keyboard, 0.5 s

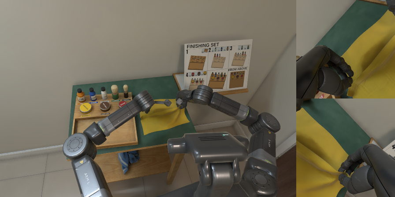R 212 788 642, 0 100 0, -38 0 93, 0, tips 16 39 122, 23 52 125, 6 51 123, -10 43 56, -22 42 51. L 32 789 609, 0 100 0, -4 0 -100, 0, tips 15 -37 123, 24 -49 124, 6 -49 124, -10 -42 58, -21 -41 52. Base. Camera 842, 4 75 66, 100 -5 0

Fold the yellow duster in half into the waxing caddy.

L> a2 f4 z48 thumb 0 21 1 index 2 -30 1 middle 1 -29 1 ring 0 0 5 little 0 2 6
